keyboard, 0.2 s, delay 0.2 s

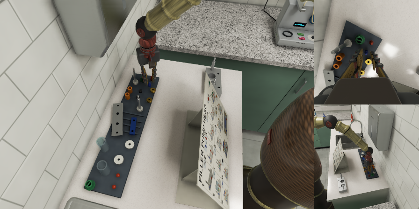R -45 718 678, 0 100 0, 97 0 26, 26. Base. Camera 779, -1 81 59, 100 1 0

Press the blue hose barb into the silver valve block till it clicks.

> a1 f4
